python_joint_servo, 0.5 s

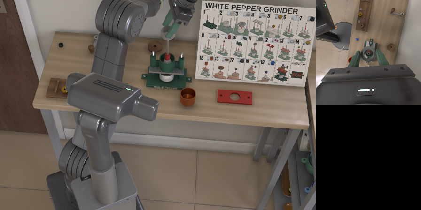R joints 52 40 53 19 102 54, 397 -419 265, 10 40 -91, 97 -25 0, 48. Torso joints 467. Base. Camera -630 86 1372, 54 -25 -80, -41 -91 1
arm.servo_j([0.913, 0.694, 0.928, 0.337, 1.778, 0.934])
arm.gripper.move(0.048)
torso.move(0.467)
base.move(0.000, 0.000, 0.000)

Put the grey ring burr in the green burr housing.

arm.servo_j([0.917, 0.722, 0.991, 0.332, 1.694, 0.901])
arm.gripper.move(0.038)
